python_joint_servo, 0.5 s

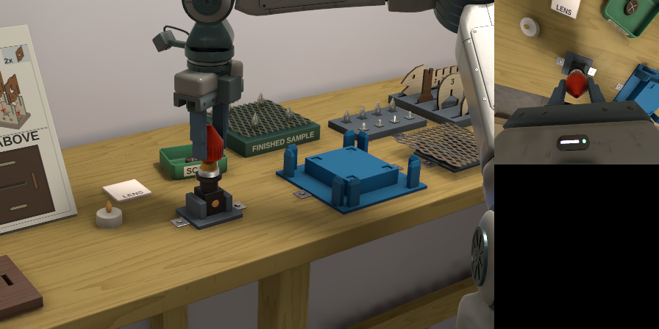R joints 36 52 85 96 -53 83 -150, 550 126 115, 0 0 -100, 44 -90 -1, 41. Torso joints 441. Camera -432 680 576, 78 -49 -40, -53 -85 1
arm.servo_j([0.627, 0.916, 1.488, 1.670, -0.918, 1.442, -2.621])
arm.gripper.move(0.041)
torso.move(0.441)

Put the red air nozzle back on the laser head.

arm.servo_j([0.624, 0.932, 1.467, 1.695, -0.937, 1.411, -2.609])
arm.gripper.move(0.031)
